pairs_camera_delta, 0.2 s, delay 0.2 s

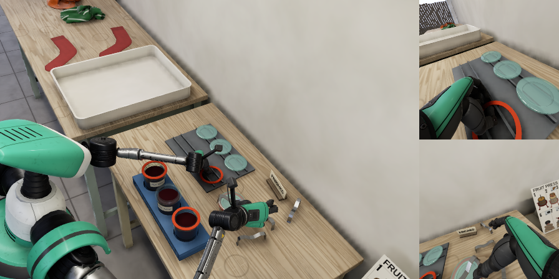R 141 204 1257, -1 -3 100, 100 5 1, 96, tips 15 -12 123, 24 105 124, 7 107 125, -10 40 66, -21 39 60. L -7 115 1608, 38 56 74, 36 64 -68, 9, tips 18 -30 106, 18 -65 108, 7 -44 74, -10 -41 66, -22 -39 59. Base. Camera 1186, 5 -74 -68

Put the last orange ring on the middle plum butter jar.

R: position x=+0 y=+0 z=+0 thumb thumb_x=+0 thumb_y=+0 thumb_z=+0 index index_x=+0 index_y=+0 index_z=+0 middle middle_x=+0 middle_y=+0 middle_z=+0 ring ring_x=+0 ring_y=+0 ring_z=+0 little little_x=+0 little_y=+0 little_z=+0 | L: position x=-1 y=+1 z=+0 rotation rx=-0.1 ry=+0.0 rz=+0.0 grip=-3 thumb thumb_x=+0 thumb_y=-4 thumb_z=+0 index index_x=+1 index_y=+4 index_z=+0 middle middle_x=+0 middle_y=+0 middle_z=+0 ring ring_x=+0 ring_y=+0 ring_z=+0 little little_x=+0 little_y=+0 little_z=+0 | base forward=+0 left=+0 turn_left=+0.0
